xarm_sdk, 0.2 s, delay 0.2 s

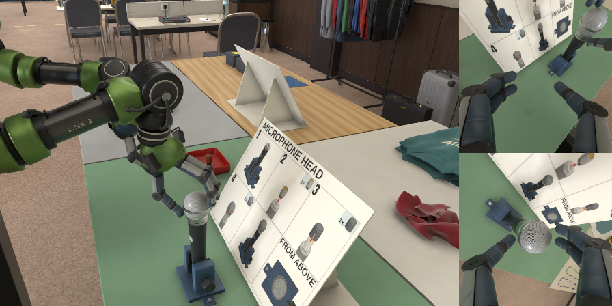R 401 -172 207, 48 -24 -84, 75 -38 54, 64, tips 0 -42 146, 12 40 147, -12 39 146. L 347 21 200, 57 -42 -71, -60 -80 0, 60, tips 0 39 146, 12 -38 147, -12 -37 147. Base. Camera 333 -773 632, 19 86 -46, 98 -21 1
right.set_servo_cartesian([400.9, -172.5, 207.5, 147.4, -0.2, 63.2])
right.set_gripper_position(434)
right.move_thumb(0.0, -41.9, 145.7)
right.move_index(11.5, 39.8, 146.7)
right.move_middle(-11.5, 39.4, 146.0)
left.set_servo_cartesian([347.5, 21.3, 200.0, 179.9, -45.0, -36.6])
left.set_gripper_position(401)
left.move_thumb(0.0, 39.0, 145.6)
left.move_index(11.5, -37.8, 146.6)
left.move_middle(-11.5, -37.4, 146.6)
base.move(0.0, 0.0, 0.0)

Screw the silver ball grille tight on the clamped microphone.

right.set_servo_cartesian([401.0, -174.2, 207.5, 147.2, 0.0, 121.5])
right.set_gripper_position(435)
right.move_thumb(0.0, -41.7, 145.8)
right.move_index(11.5, 40.0, 146.7)
right.move_middle(-11.5, 40.3, 147.0)
left.set_servo_cartesian([347.4, 21.6, 200.0, 179.9, -45.0, -36.6])
left.set_gripper_position(405)
left.move_thumb(0.0, 39.3, 145.6)
left.move_index(11.5, -37.7, 146.9)
left.move_middle(-11.5, -37.3, 146.7)
base.move(0.2, 0.0, 0.0)
